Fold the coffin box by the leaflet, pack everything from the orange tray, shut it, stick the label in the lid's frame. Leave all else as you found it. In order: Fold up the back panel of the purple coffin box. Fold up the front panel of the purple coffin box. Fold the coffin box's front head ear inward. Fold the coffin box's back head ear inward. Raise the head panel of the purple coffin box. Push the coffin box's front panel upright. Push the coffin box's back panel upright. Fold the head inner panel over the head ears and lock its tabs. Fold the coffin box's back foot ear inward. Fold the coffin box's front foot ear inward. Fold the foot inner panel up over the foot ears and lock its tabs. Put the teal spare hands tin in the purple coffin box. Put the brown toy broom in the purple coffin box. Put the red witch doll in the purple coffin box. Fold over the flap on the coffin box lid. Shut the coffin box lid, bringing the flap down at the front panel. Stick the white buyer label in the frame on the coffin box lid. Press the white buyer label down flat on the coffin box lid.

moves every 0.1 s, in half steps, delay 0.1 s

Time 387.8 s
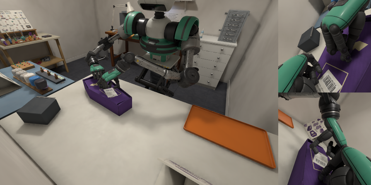C537 R451604412529583453544445429000t508550621i519544623m506544570r490541563l478540557e429579533 L462603394491599491599510514029t516484607i516422608m506456574r490460566l479461560e570584398

L509502486500540500500
L508502487497540500500
L506502485497540500500
L506500485499540498500
L506500485499542498500
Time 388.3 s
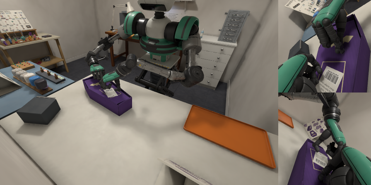C537 R451604412529583453544445429000t508550621i519544623m506544570r490541563l478540557e429579533 L463603391489599493598510483029t516484607i516423608m506456574r490460566l479461560e572580395

L508502487499542498500
L506502485499540498500
L508502487499540498500
L508500487497540500500
L506500485497540500500
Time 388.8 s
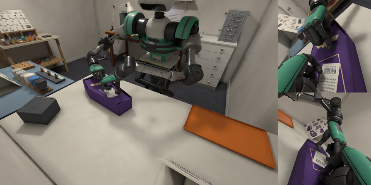C537 R451604412529583453544445429000t508550621i519544623m506544570r490541563l478540557e429579533 L466603388488599495586508450029t516484607i516423608m506456574r490460566l479461560e569577394

L508500484499540498500
L506500485499540498500
L506500485499540498500
L506502485497540500500
L506502488499532498500
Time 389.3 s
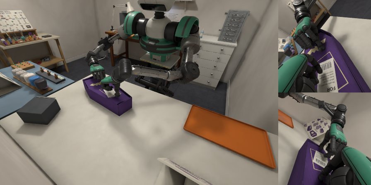C537 R451604412529583453544445429000t508550621i519544623m506544570r490541563l478540557e429579533 L468603385487599498564507423029t516484607i516423608m506456574r490460566l479461560e562574393

L502500493499518498500
hold
hold
hold
R499514498 L496508501500498500500
R499516498 L493516500500496500500
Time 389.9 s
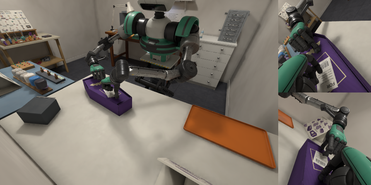C537 R451604412529583453544445429000t508550621i519544623m506544570r490541563l478540557e429579533 L468603384487599498558506419029t516484607i516423608m506456574r490460566l479461560e560573393

L493518500
R499518498 L496514501
L497510502
L497510502
L495510504
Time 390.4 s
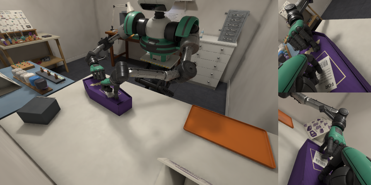C537 R451604412529583453544444430000t508550621i518544623m506544570r490541563l478540557e429579533 L467605385487599497559505420029t515483607i516423608m506456574r490460566l479461560e560573394

R499518498503500500500 L494510505t501500500
L493510508
R500518497 L493510510
L493510510
R501518494 L493510510
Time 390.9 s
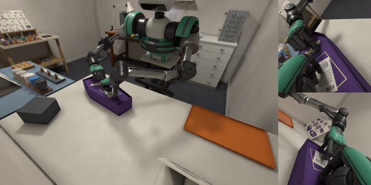C537 R451604412529583453544445429000t508550621i518544623m506544570r490541563l478540557e429579533 L466605386487599497559505420029t516484607i516423608m506456574r490460566l479461560e560574394

L493510510
L491512512
L491512512t501498499
L490512513t501497499
Lt502496498
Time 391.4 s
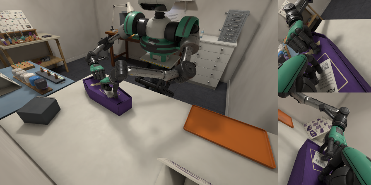C537 R451604412529583453544445429000t508550621i519543623m506544570r490541563l478540557e429579533 L466605387487599496560505420032t515486608i516423608m506456574r490460566l479461560e559574394

Lt502495498
Lt502494498
hold
Lt501493498
hold
L492510513t501493497
L493508510
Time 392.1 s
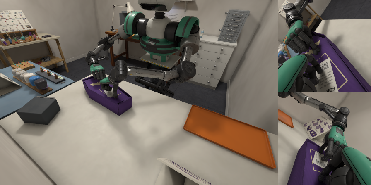C537 R451604412529583453544445429000t508550621i519542622m506544570r490541563l478540557e429579533 L466605387487599496559505420030t516485607i516423608m506456574r490460566l479461560e559574394

L493506510t501494497
hold
L491504512
L493502510503502500500t501495498
R502520496 L493500510504502502500
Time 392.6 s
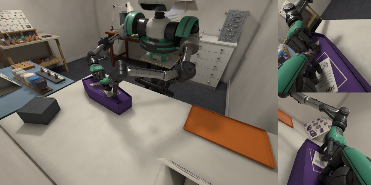C537 R451604412529583453544445429000t508549621i519542622m506544570r490541563l478540557e429579533 L466605387488599497559505420028t517483607i516423608m506456574r490460566l479461560e559574394

L493500510505500504500
L493498510507500502500t500495497
L493498510508502504500
L493496510508502504500
L493496510506502505500
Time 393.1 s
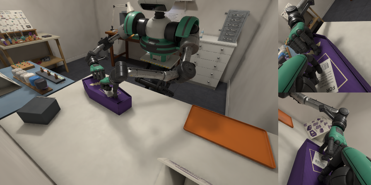C537 R451604412529583453544445429000t508549621i519541622m506544570r490541563l478540557e429579533 L466605387485599501558510419029t517483607i516423608m506456574r490460566l479461560e560575395

hold
Lt500496496
L493498510
Lt499496496
Lt499496496
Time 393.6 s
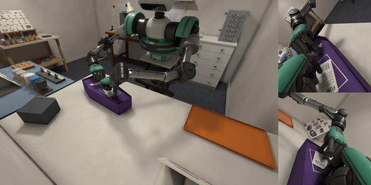C537 R451604412529583453544445429000t508549621i519541622m506544570r490541563l478540557e429579533 L466604387483599503558512419029t517483607i516423608m506456574r490460566l479461560e560575395

L493498510504500502500
L493496510508500504500
L493494510510502507500
L493494510510502507500
L492494509512502509500
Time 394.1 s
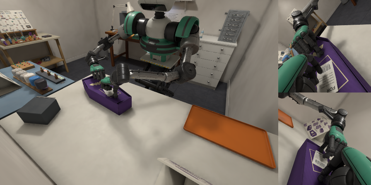C537 R451604412529583453544445429000t508549621i519541622m506544570r490541563l478540557e429579533 L466603388480598507557518420028t516483606i516423608m506456574r490460566l479461560e560576395

L492494509513502508500t499497497
L492494509514504509500
L493496508514504509500
L493498508514502509500t498498497
L493500508513502508500t498499498
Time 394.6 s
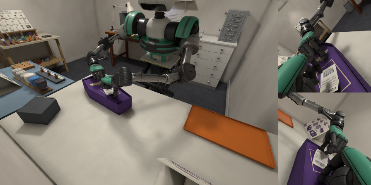C537 R451604412529583453544445429000t508549621i519541622m506544570r490541563l478540557e429579533 L466601388473595517554530422026t517481606i516423608m506456574r490460566l479461560e561577396

Lt498500498
L492504506504502502500t498501499
Lt498502499
hold
Lt499502499
L492506503504502502500
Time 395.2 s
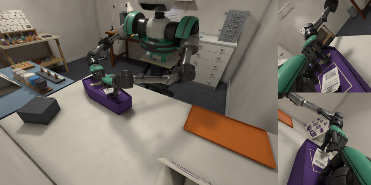C537 R451604412529583453544445429000t508549621i519541622m506544570r490541563l478540557e429579533 L466600389470593521553535423028t516482606i516423608m506456574r490460566l479461560e561578396

L492502503509502506500t499502499
L492500503514502509500
L494498505517502512500t498502499
L498494501517502512500t500501500
L500494500517502512500
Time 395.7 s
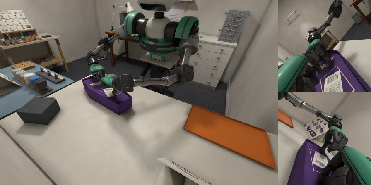C537 R451604412529583453544445429000t508549621i519542622m506544570r490541563l478540557e429579533 L465598390463587532548548427028t515483606i516423608m506456574r490460566l479461560e560580398

L499492498517502512500t501501500
L497494500516502511500
L497496500514502509500
L497496502514502509500e497502502
L497498502512502509500
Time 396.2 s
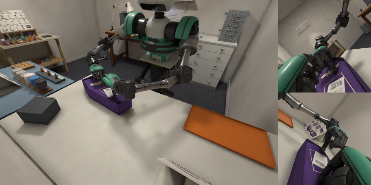C537 R451604412529583453544445429000t508549621i519542622m506544570r490541563l478540557e429579533 L464596391456579543542560432029t516483607i516423608m506456574r490460566l479461560e559582399

L497498502510500507500
L497502502508500504500
hold
hold
hold
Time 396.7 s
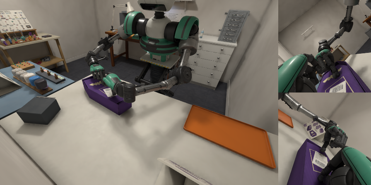C537 R451604412529583453544445429000t508549621i519542622m506544570r490541563l478540557e429579533 L464596392454575547540565435029t516483607i516423608m506456574r490460566l479461560e559582400

L498504491488500491500
L499508486478498484500
L498510481472496479500
L497514480470496477500
L497516480470496477500
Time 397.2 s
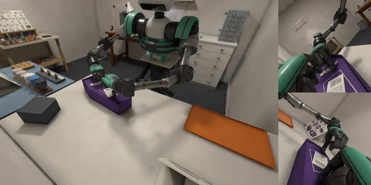C537 R451604412529583453544445429000t508549621i519542622m506544570r490541563l478540557e429579533 L464598389463587532549547426029t516483607i516423608m506456574r490460566l479461560e559578397

L498518481470496477500
L498518484469496478500
L495518486469496478500
L493520490473496480500
L494520495477496482500
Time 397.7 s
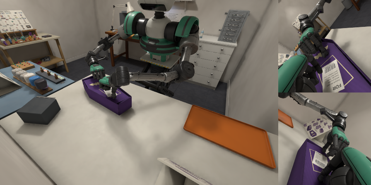C537 R451604412529583453544445429000t508549621i519542622m506544570r490541563l478540557e429579533 L464603385481598507558517420029t516483607i516423608m506456574r490460566l479461560e558573395

L496518498482498486500
L497514500488498491500
L497512502495500496500
L497510502
L495510504
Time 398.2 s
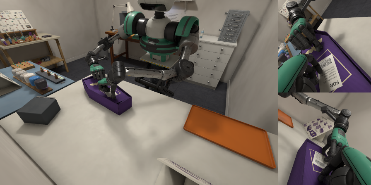C537 R451604412529583453544445429000t508549621i519542622m506544570r490541563l478540557e429579533 L464605385487599497559505420029t516484607i516423608m506456574r490460566l479461560e557572395

L494510505
L493510508
L493510508t501500500
L493510508
L493510510
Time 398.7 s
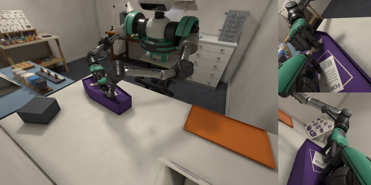C537 R451604412529583453544445429000t508549621i519542622m506544570r490541563l478540557e429579533 L463605386487599497560505420030t516484607i516423608m506456574r490460566l479461560e556573395

L491510512
L491512512
L490512513t501497499
L491512514
hold
